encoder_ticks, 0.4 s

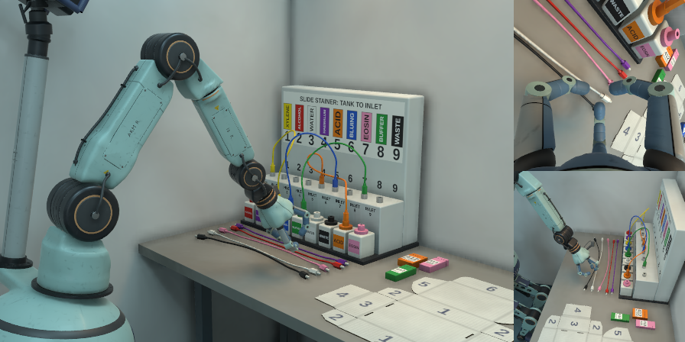R joints 4 18 121 14 -8 59, 527 -53 76, 59 -9 -80, 15 -96 21, 32, tips 0 -24 132, 20 12 132, -21 12 133. Torso joints 150. Base. Camera -595 -1218 610, 63 75 -21, 76 -65 0
2097,2257,3430,2206,1961,2719,32,0,-24,132,20,12,132,-21,12,133,150,0,0,2048

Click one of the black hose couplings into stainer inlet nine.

2170,2298,3317,2124,2243,2680,32,0,-24,133,20,12,132,-21,12,133,150,0,0,2048
